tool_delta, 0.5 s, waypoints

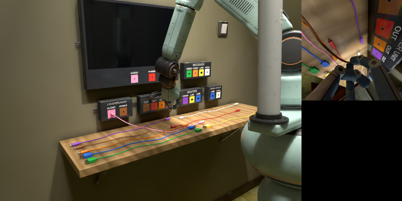R 102 274 1064, 15 82 55, 22 -57 79, 14, tips 0 29 103, 8 0 141, -8 -1 141. Base. Camera 1171, 0 22 98, 100 1 0

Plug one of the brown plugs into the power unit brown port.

R517469469500533453510t500500499i477497485m524498485 B500500500
